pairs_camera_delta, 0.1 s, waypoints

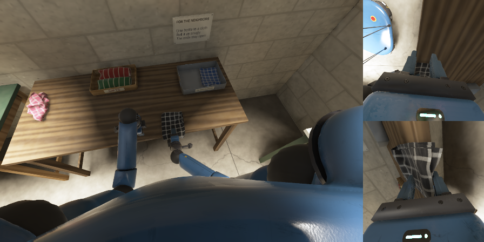R -51 84 955, -13 -48 87, 8 87 49, 47. L -233 54 821, -3 33 94, -19 -93 32, 36. Base. Camera 884, 0 -48 -88

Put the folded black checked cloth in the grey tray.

R: position x=+0 y=-1 z=-7 rotation rx=-0.2 ry=-0.1 rz=+0.1 grip=-9 | L: position x=+0 y=+0 z=+0 | base forward=+0 left=+0 turn_left=+0.0
